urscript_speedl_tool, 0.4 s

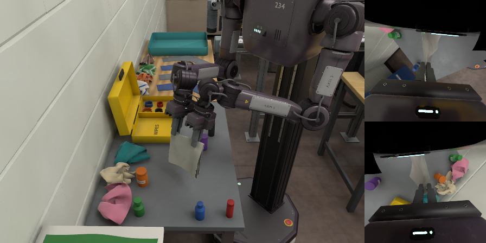R -36 685 882, -21 96 -21, -67 -29 -68, 9. L 37 686 812, -21 96 -20, 67 29 68, 4. Base. Camera 905, -1 59 81, 100 2 0

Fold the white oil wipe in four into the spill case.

speedl(in_tool([-0.035, 0.035, -0.023, -0.10, -0.08, 0.29]), a=5) # right
rq_move(243) # right
speedl(in_tool([0.035, -0.064, -0.016, 0.10, 0.10, 0.27]), a=5) # left
rq_move(254) # left
set_base([0.000, 0.000, 0.000])
